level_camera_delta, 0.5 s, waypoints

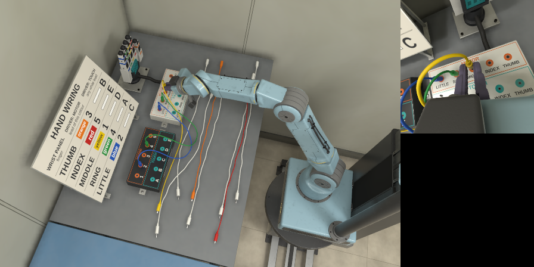R -117 1205 785, -73 61 31, 39 0 92, 10. Base. Camera 1296, 1 90 43, 100 -1 0

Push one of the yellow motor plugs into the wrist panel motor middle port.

R499512500500501500490 B500500500
